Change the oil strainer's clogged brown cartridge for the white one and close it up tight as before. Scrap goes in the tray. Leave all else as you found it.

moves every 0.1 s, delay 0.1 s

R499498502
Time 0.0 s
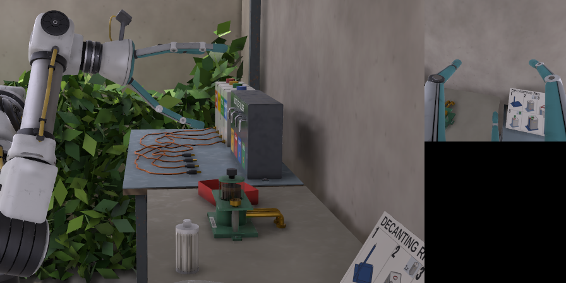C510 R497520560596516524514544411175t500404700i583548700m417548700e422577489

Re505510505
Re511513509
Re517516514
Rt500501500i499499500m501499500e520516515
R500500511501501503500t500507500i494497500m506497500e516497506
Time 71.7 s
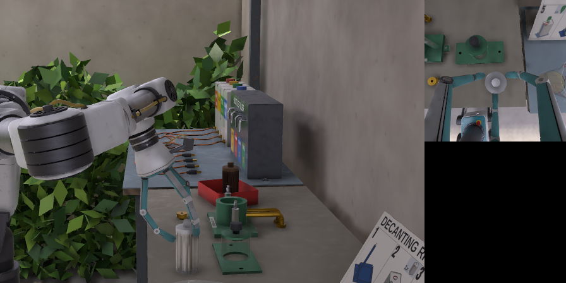C510 R486604582540591503461520410056t500466700i531518699m471517700e439540493

Rt500505500i496498500m505497500
Rt500505500i496498500m505497500
Rt500503499i496498499m504498499
Rt500507498i490494498m510494497
Rt500512497i484491496m515491495
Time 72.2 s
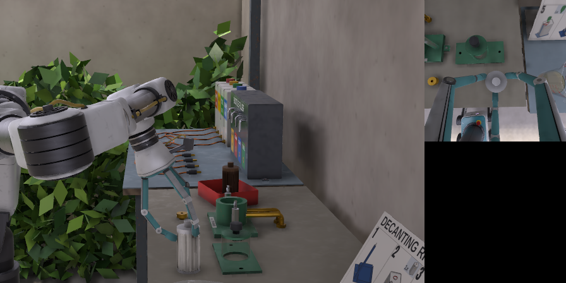C510 R486604582540591503461520410049t500471700i528516700m474515700e439540493

Rt500513497i483490495m516491495
hold
hold
hold
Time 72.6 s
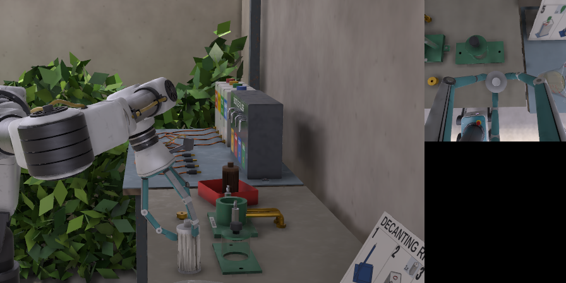C510 R486604582540591503461520410046t500472699i527516699m475514699e439540493

hold
R499487501500499500500
R499474502500498500500
R502456508500495500500
R504445517500492500500
R510442531500490500500e521475520
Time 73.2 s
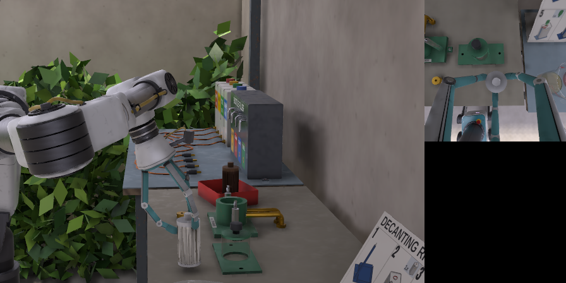C510 R486599582540591504463520409046t500472699i527516699m475514699e439538493

R514446544500489501500
R518456556499488501500t500511497i485489495
R521466565499488501500
R522477571499487500500
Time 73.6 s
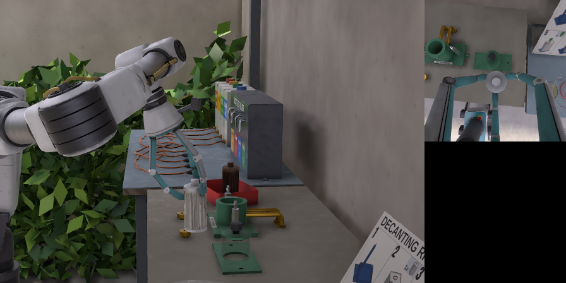C510 R490583593539592508473520406046t500472699i527516699m475514699e449530502

R523485573500488500500e542484554
R523491574500488500500e538486555
R524495574500488500500
R524497575500487500500
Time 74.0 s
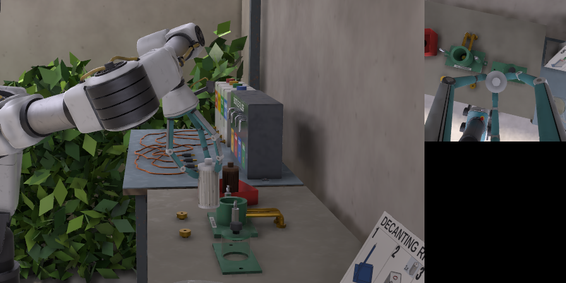C510 R498577615536592512485519403046t500472699i527516699m476514699e463523519

R524499575500487500500
R524499575501487500500
R523500573501488500500
R521504566501489500500
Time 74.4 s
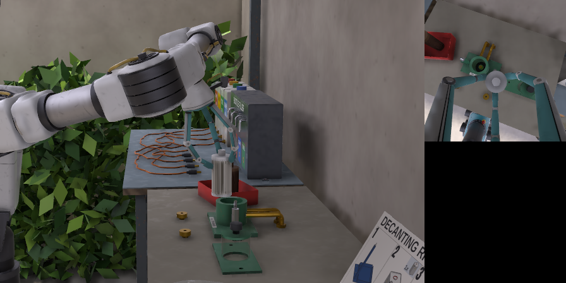C510 R506577637534593516498518402046t500472699i527516699m476514699e473522539

R518509555500491500500
R512517537500493500500
R506522521
R501519509
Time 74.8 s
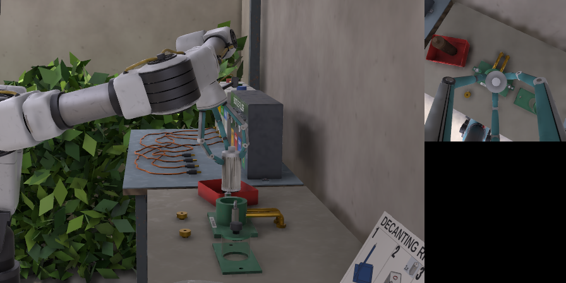C510 R512579656531593520508518402046t500472699i527516699m476514699e479523554

hold
hold
Rm516493495
hold
